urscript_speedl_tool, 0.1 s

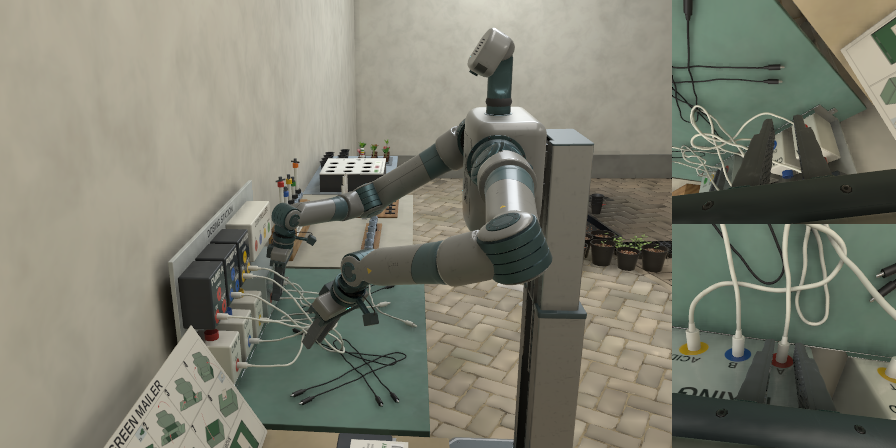R -207 820 1816, -17 99 3, -12 1 -99, 25. L -70 694 1287, -43 82 39, -67 0 -74, 25. Base. Camera 887, -1 31 95, 100 3 0

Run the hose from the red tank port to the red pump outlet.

speedl(in_tool([0.030, -0.020, -0.213, -0.01, -0.05, -0.05]), a=5) # right
rq_move(204) # right
speedl(in_tool([-0.060, -0.186, 0.092, 0.39, 0.14, 0.57]), a=5) # left
rq_move(204) # left
set_base([0.000, 0.000, 0.00])
